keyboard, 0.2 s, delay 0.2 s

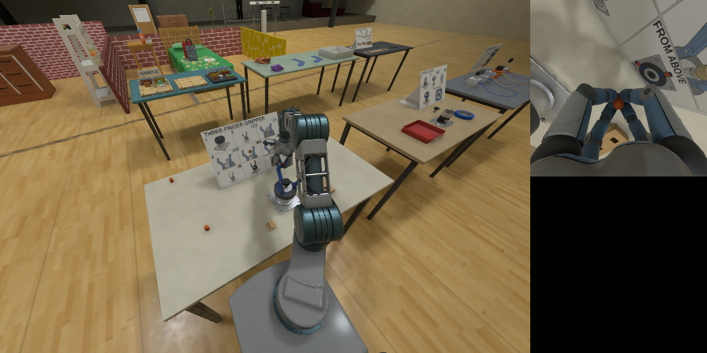R 97 655 715, 1 100 1, 78 -1 63, 14, tips 0 -16 157, 16 0 157, 0 17 157, -17 0 157. Base. Head -24 47. Camera 722, 0 73 69, 100 0 0

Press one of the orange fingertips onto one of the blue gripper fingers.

> d2 r36 s9 i6 j1 x14
